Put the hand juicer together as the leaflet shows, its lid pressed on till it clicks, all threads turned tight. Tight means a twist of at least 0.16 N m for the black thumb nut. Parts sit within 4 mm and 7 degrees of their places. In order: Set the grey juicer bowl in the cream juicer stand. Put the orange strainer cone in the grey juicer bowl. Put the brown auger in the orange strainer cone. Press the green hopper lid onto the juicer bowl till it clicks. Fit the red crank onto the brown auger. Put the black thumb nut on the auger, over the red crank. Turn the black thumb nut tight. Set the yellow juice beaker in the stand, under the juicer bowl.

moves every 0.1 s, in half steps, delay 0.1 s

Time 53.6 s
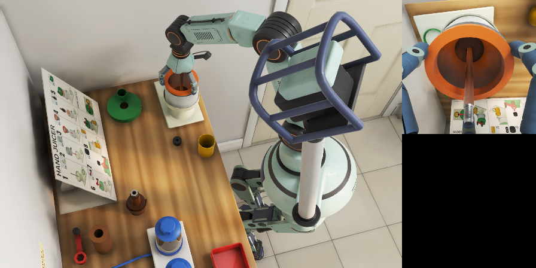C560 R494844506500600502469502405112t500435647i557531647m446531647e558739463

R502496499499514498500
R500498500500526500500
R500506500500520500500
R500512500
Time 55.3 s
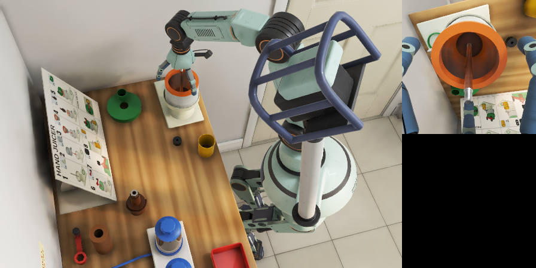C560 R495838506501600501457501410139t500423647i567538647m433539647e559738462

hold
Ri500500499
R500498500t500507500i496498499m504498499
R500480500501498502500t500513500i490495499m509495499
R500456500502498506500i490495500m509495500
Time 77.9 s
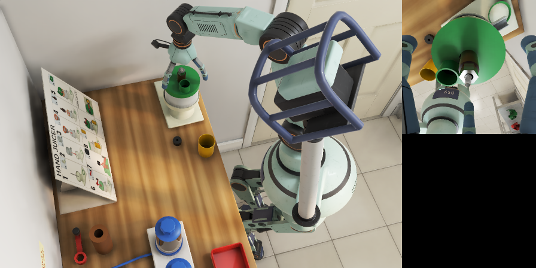C560 R495833506499600500568501573142t500419647i570541647m429541646e562737461

R500454500t500512500
R500426500t500510500i491494500m510494500
R497412493501498502500t500506499i491495499m510494499
R487424462502492506500t500505500i491495500m510494500
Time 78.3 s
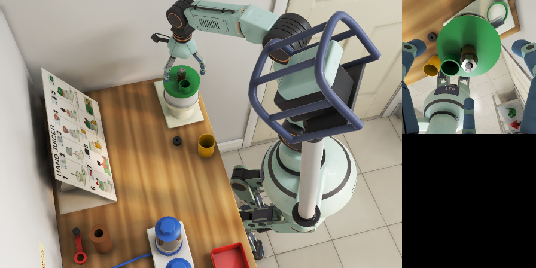C560 R495821506499600500568501573121t500431647i559534647m441534647e566735458

R475448428506486509500t500505500i490494500m511494500
R466476406507482512500t500507500i490494500m511494500
R463498398507480517500t500508500i490494500m511494500
R463512398506478519500t500508500i490494500m511494500
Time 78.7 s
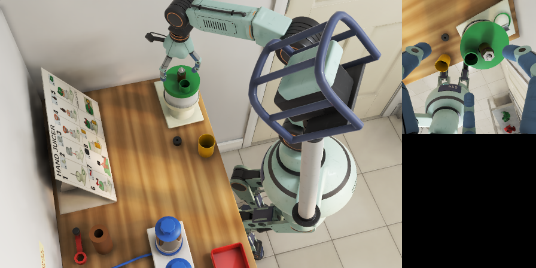C560 R489811490491600504559502580096t500439647i547527647m455526646e574733452

R465518398504476520500t500508500i490494500m510494500
R464524396502474521500t500509500i490494500m510494500
R464524400501474519500t500509500i489494500m510494500
R460526400502472514500t500511500i489494500m510494500
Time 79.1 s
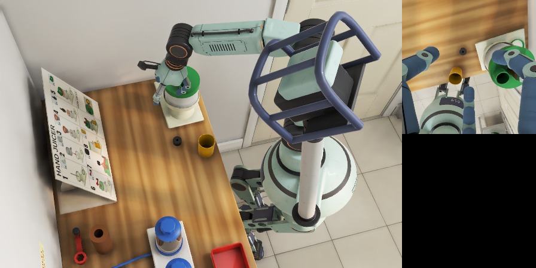C560 R482815470478597505546506589073t500448647i537521647m466520646e579732451

R454526402500472511500t500512500i491495500m504497500
R451526405499472509500t500512500i495497500m504497500
R448524409500470506500t500513500i497498500
R444526408501470502500t500504499i494497499m506497499
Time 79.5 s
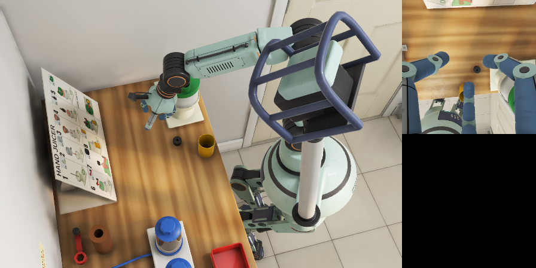C560 R472820449469595501526507596049t500463647i526515647m474515647e574733452

R440526410498470501500t500510496i485492494m515492494
R436526411498470501500t500505499i496498499m504498499
R434526417498470501500t500509498i493496497m507496497
R430526418496472500500t500498502i509505503m492505503
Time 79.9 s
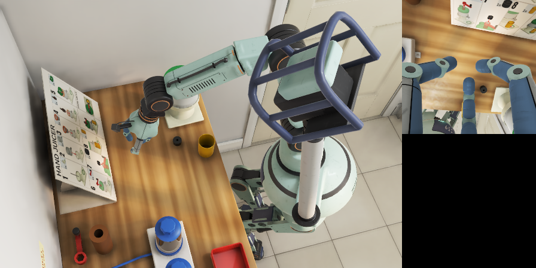C560 R458825426469595494501507600027t500474645i516510644m483510644e555738448

R427526422496474500500
R424526423497474499500
R422526424499476498500
R421528426500480500500
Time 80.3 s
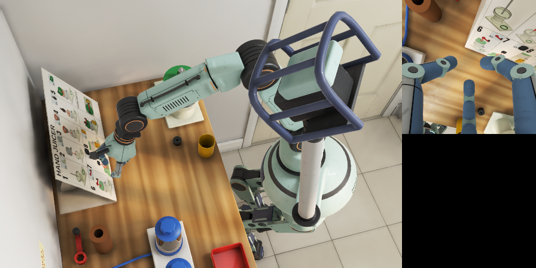C560 R444830411472595487483509598038t500472647i523514646m477513646e542745443

R421532426500482500500
R423540432500486500500
R428552434500490500500
R436566442
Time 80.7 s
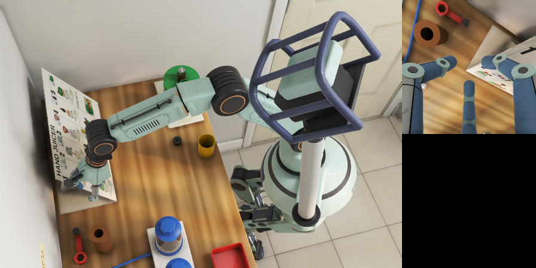C560 R428837395475596484470508595040t500472647i524514647m476514646e524762433

R446578451
R459588463
R472590474
R484576487
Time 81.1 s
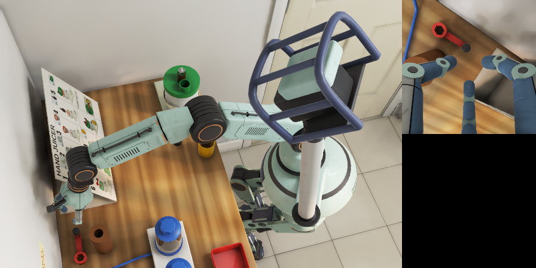C560 R415856383476596484469508595040t500472647i524514647m476514646e510785423

R491560495
R497546499
R500536500
R501522502
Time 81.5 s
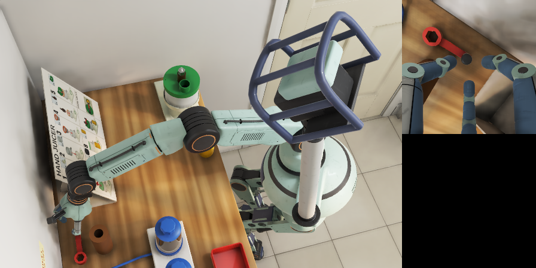C560 R414868381476596484469508595040t500472647i524514647m476514646e508790423

hold
hold
hold
R499518496t500503499i497498499m502498499
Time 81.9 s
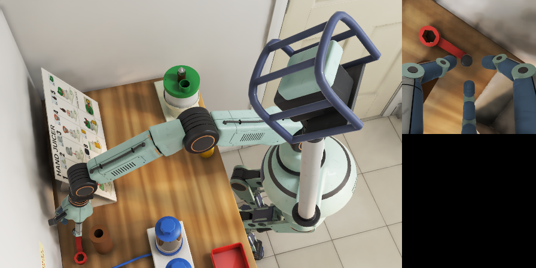C560 R414870382475596484469508595040t500472647i524514647m476514646e508790423

R496538495500498500500t500507498i491495497m508495497
R497550497498498501500t500503499i496498499m503498499
R499552498498498501500t500506498i492495497m508496497
R500548500t500497501i504502502m497502502
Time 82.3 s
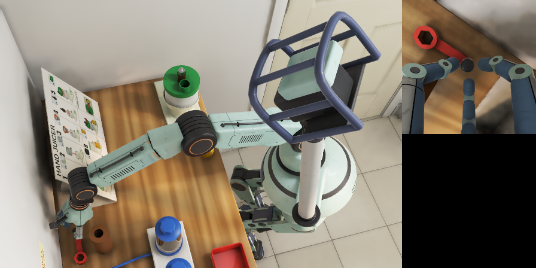C560 R413878381476595483468509594029t500477645i519511645m481511645e506795422

R500538500
R500522500
hold
hold
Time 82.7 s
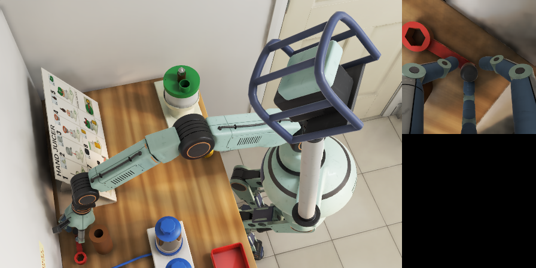C560 R413885381476595483467509594035t500474646i522513647m479513646e505798422

hold
Rt500504500i495497500m504498500
hold
Rt500504500i495497500m504497500
Rt500504500i495497500m504497500
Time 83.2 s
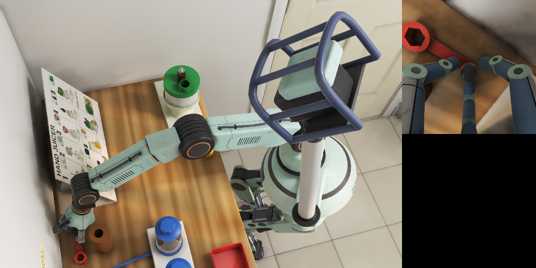C560 R413885381475595483467509594029t500477646i519511647m481511647e505798422

Rt500504500i495497500m504497500
Rt500504501i495497500m504498500
Rt500499500i499499499m501500500
Rt500508496i488493493m511494494
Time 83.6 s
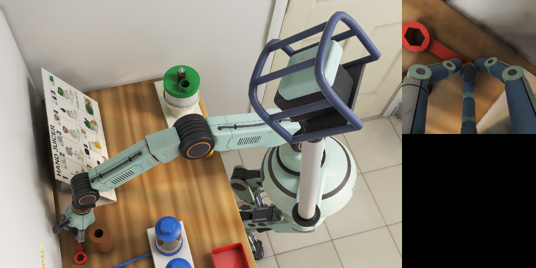C560 R413885381475595483467509594021t500481647i515509648m484509647e505798422

Rt500517491i478487485m522488486
Rt500523487i472484479m528484479
R500490500i473485481m527485481
R500472500t500521488i474485481
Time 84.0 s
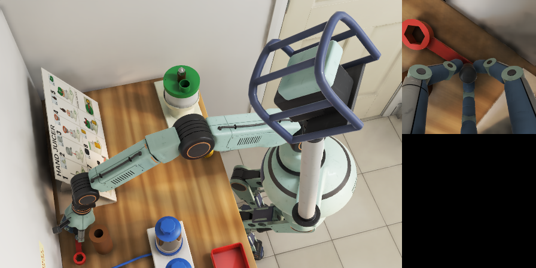C560 R413885381476595483467509594016t500483645i513508645m486508646e505797422

R500452500
R502440499
R502438499
R502444499
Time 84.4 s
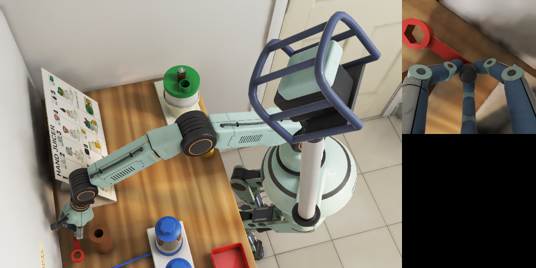C560 R413874381475595483467509594016t500483645i512508645m486508646e507792422

R501462502
R501482502
hold
hold
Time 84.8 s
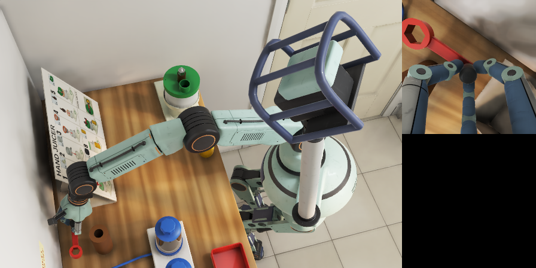C560 R414867381475595483467509594016t500483645i512508645m486508646e508789423

R500480500i475484482
R501456502
R511432511500498500500
R519418520
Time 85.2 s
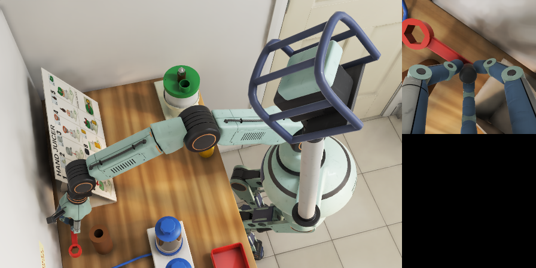C560 R414863381475595483467509594016t500483645i513508645m486508646e509788423

R532412537
R544416551
R554428560501498497500
R561438566
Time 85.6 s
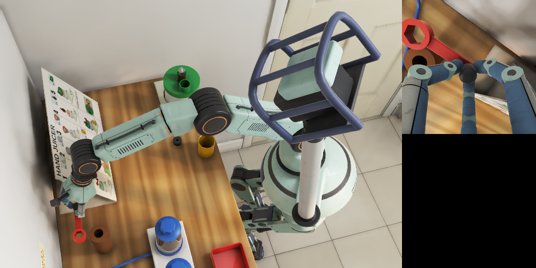C560 R420845389475595482466509594016t500483645i513508645m486508646e517771429

R565446571
R569452574501498497500m526484481
R570456577
R569460576500498496500
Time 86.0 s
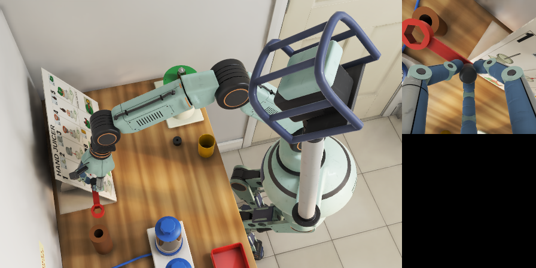C560 R434833404476596483465508593016t500483645i513508645m486508646e531754439

R569460576
R568460578501498497500
R566460577501498497500
R564462578501498497500
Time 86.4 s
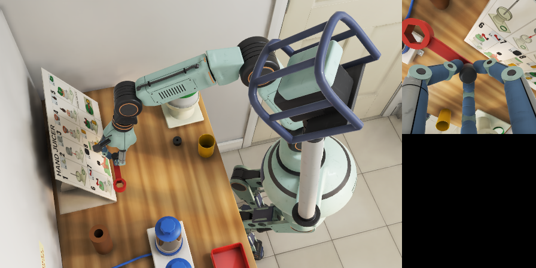C560 R451823423477596482464509593016t500483645i513508645m486508646e550741449

R563464582501498497500
R560466586503498497500
R557466587502498495500
R552468591
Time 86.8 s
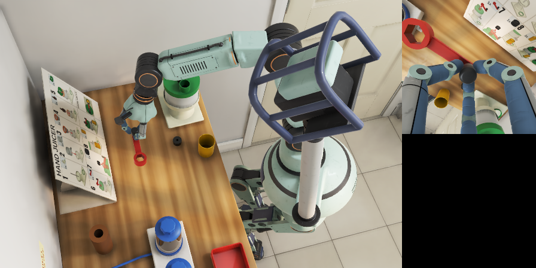C560 R465815441479596483463508592016t500483645i513508645m486508646e564735452

R549472595501498497500t500521488i476484483
R546474598501496497500
R542476599
R537480602
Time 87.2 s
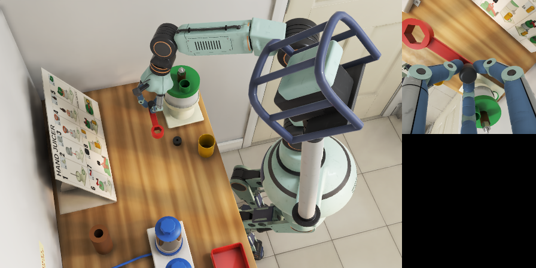C560 R476809461481596482461509592016t500483645i513507645m486508646e571733453

R532484606501498497500
R526488608503498497500
R520492608
R516494608502498499500
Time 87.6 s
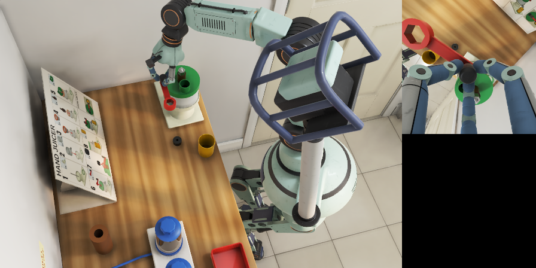C560 R482806484482597483460509591016t500483645i513507645m486508646e569734455

R514498611502498499500
R514502609
R514508609501498497500
R512518605
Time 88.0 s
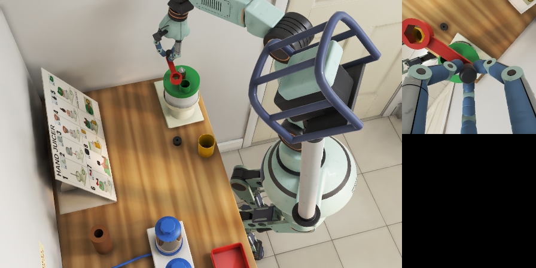C560 R486805508482597483459509591016t500483645i513507645m486508646e562737464

R511536592
R509550570502500499500
R505552539
R501546513
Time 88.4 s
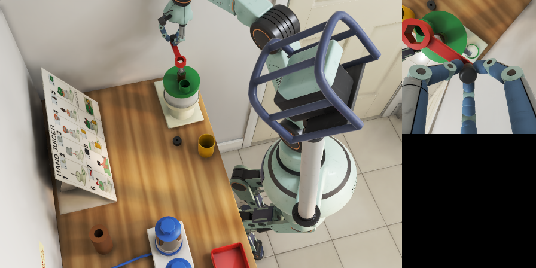C560 R488814526484597483458509590016t500483645i513507645m486508646e556742474

R500538500
R499528498
R502516499
R500506500
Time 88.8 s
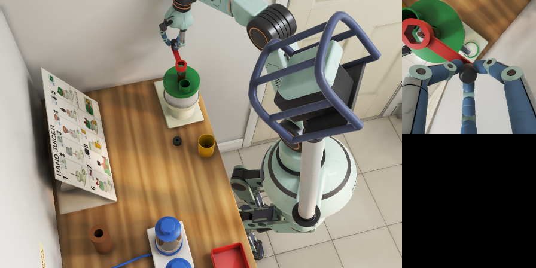C560 R488821526484597483458509590016t500483645i513507645m486508646e555742474

hold
hold
hold
R502502499i477483484m526483481
R504504499
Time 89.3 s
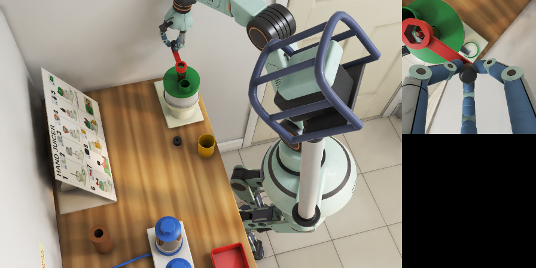C560 R488822526484597483458509590016t500483645i513507646m486508646e555742474

R504504499
R502506499
R501508502
R498510501
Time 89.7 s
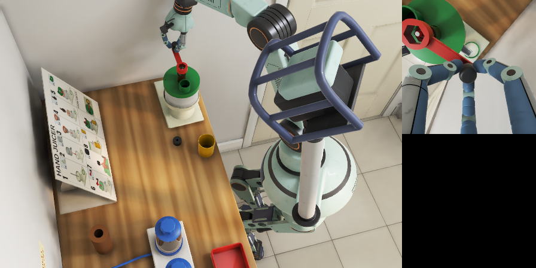C560 R489823526484597483458509590016t500482645i513507646m486507646e556742474

R500510500
R500512500
R500510500
R500510500
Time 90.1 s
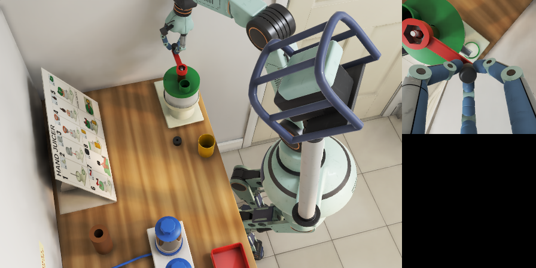C560 R489826526484597483458509590016t500482645i513507646m486507646e555743475

R500510500
R500510500
R500506500
hold
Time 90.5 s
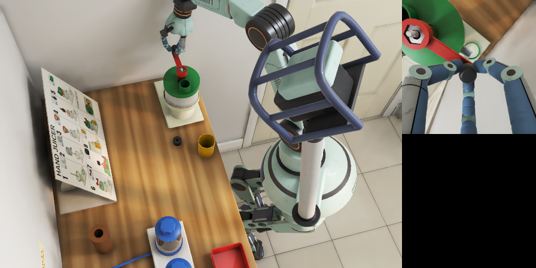C560 R488827526484597483458509590016t500482645i513507646m486507646e555743475

hold
Rt500512495i487491493m513491492
Rt500499500i499500500m501500500
Rt500498500i502501500m498501500
Rt500496500i503502500m497502500
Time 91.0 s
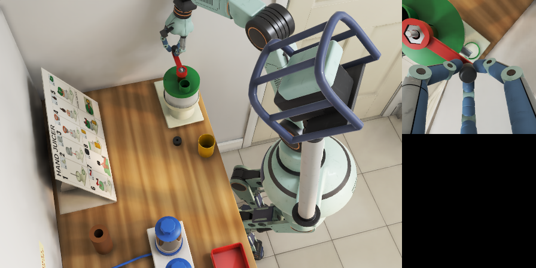C560 R489827526484597483458509590019t500480646i514508647m485508646e555743475

Rt500490500i511506500m491506500
Rt500479500i521512500m481512500
Rt500484500i517510500m484510500
Rt500491500
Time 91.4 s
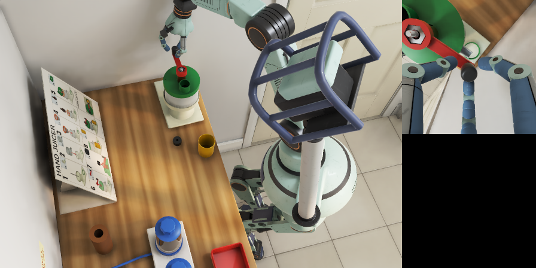C560 R489827526484597483458509590042t500469646i524514647m476514646e555743475

Rm496502500
hold
R500492500
R500474500
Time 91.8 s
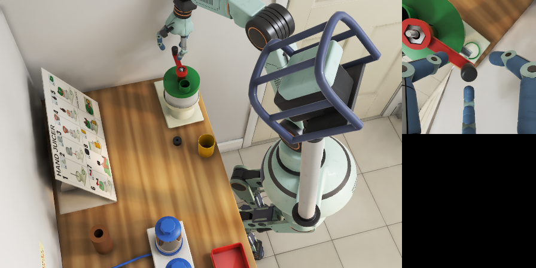C560 R488827526484597483458509590064t500460646i535520647m466520646e555743475

R501450497503498501500
R501428493508492503500
R502426469515484505500
R504446429525474507500
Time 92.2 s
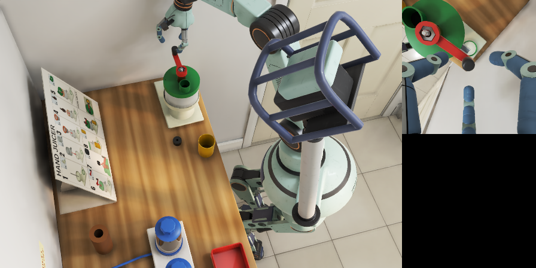C560 R489813524482598488452502588064t500460646i535520647m466520646e559739469

R505478401532464511500
R510510390535456512500
R509534393534450510500
R507548396533448506500
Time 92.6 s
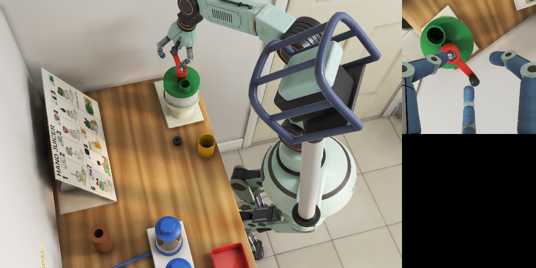C560 R490814502475597507428477566064t500460646i535520647m466520646e576732451

R507558400527444502500
R506564409516440498500
R505574421510440494500
R502588430508440488500
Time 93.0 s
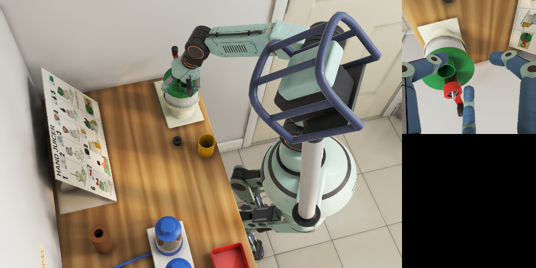C560 R491826484471595511410469530064t500460646i535520647m466520646e584731449

R501598444506440483500
R501604459504442477500
R500606472501446476500
R500610483498450475500
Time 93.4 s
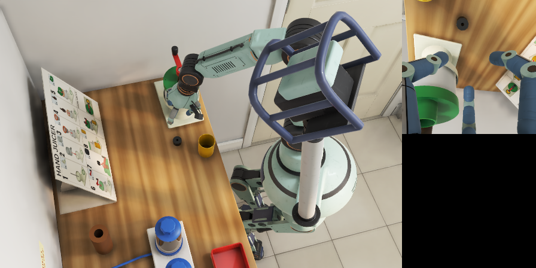C560 R492848472482598505403483486064t500460646i535520647m466520646e573733453

R500608489499456477500
R498598494499464481500
R499582498497474488500
R500564500497486493500
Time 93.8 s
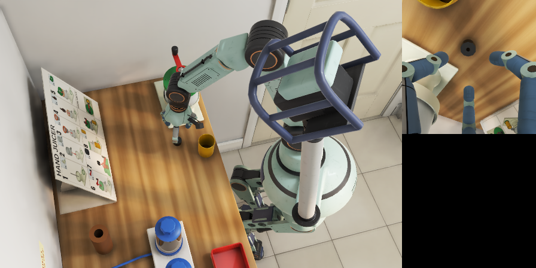C560 R492873470498600500411498455064t500460646i535520647m466520646e547743458

R501538502499494498500
R500514500500498500500
R502502499
hold
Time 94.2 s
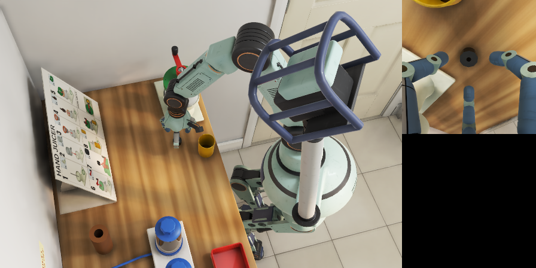C560 R492878470500600500412500452064t500460646i535520647m466520646e543745459

hold
R498522501t500504500i496498500m504498500
R499544503
R497550503t500504500i496498500m504498500
R498544501502500499500t500504500i496497500m504498500
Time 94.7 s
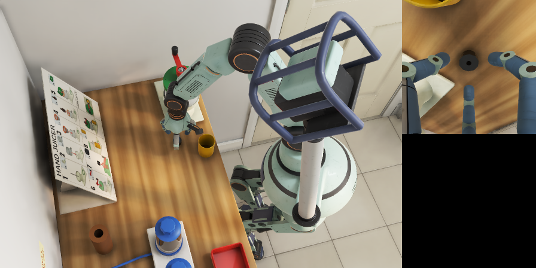C560 R492884470500600500412500452057t500463646i532518647m469518646e538749461

R500528500t500501500i499499500m501500500
Rt500507499i491495498m509495498
Rt500502500i498499500m501499500
Rt500507499i491495498m508495498
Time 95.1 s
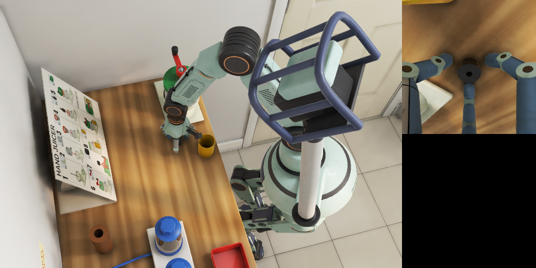C560 R492889470500600500412500452049t500467646i528516646m472516646e535751461

Rt500503501i497499501m502499501
Rt500503501i497499501m502499501
Rt500503501i498499501m502499501
Rt500505500i496498500m503498500
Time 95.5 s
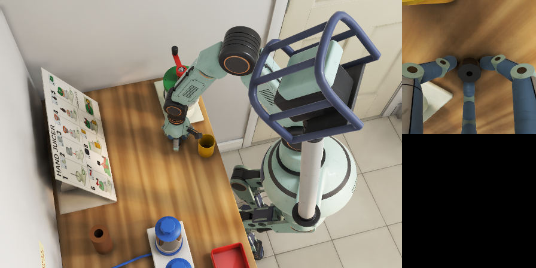C560 R492889470500600500412500452038t500473647i522513647m477513646e535751461

Rt500505500i496497500m504498500
Rt500505500i496497500m503498500
Rt500501500i500499500m503498500
Rt500504498i496497498m504498498
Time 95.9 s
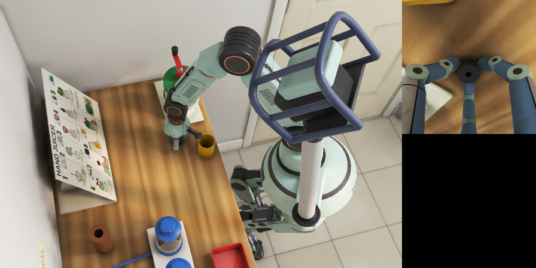C560 R492889470500600500412500452030t500477647i519511647m480512646e535751461

Rt500510496i488493494m511494495
Rt500515493i481489490m517490491
R500496500t500515493i481489489m517490491
R502480499500498500500
